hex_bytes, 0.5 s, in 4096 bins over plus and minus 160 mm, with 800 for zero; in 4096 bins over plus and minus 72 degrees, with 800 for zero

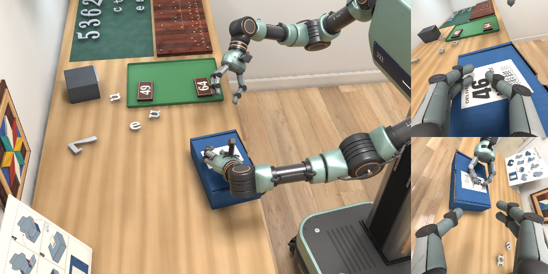R 64 961 1193, -24 56 -79, -78 -60 -18, 60, tips 0 -39 146, 12 38 147, -12 38 147. L 33 1045 1016, -26 44 86, 95 28 15, 20, tips 0 19 145, 12 -18 146, -12 -18 146. Base. Camera 1957, 0 69 72, 100 0 0

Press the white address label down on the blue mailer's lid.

8007FE7FA80080080085080080080080080080080080080080A80392282085F805D75800800800800800800800800800800800800
